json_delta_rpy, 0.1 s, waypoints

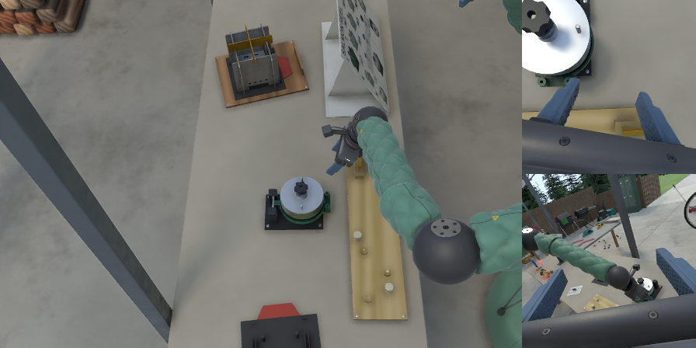R 687 -110 560, 44 89 -7, 89 -45 -12, 110. L 867 158 152, 44 5 -90, 11 -99 0, 70. Camera 589 1027 1484, 29 -47 -83, -92 -37 -10

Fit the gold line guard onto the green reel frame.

{"right": {"position": {"x": 0.3, "y": -0.1, "z": 0.5}, "rotation": {"roll": 0.0, "pitch": -0.1, "yaw": 0.0}}, "left": {"position": {"x": -17.1, "y": -31.8, "z": -13.6}, "rotation": {"roll": 0.9, "pitch": -7.7, "yaw": 5.0}}}
